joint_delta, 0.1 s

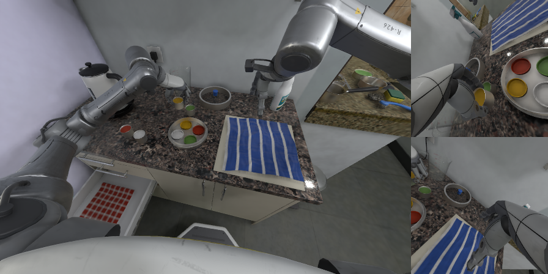R joints 82 56 -51 117 -113 97 -107, 551 -112 1086, 0 0 -100, 100 0 0, 104, tips 9 -10 133, 25 112 135, 7 113 135, -11 113 131. L joints 45 51 -29 118 64 -80 -6, 650 208 985, 21 13 -97, -50 86 1, 42, tips 14 -20 134, 25 -77 135, 6 -80 135, -12 -73 131. Torso joints 685. Base. Camera 132 10 1379, 63 8 -77, 13 -99 0

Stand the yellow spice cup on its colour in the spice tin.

L489503503557543499478485t501478495i499513497m500508498r500502499
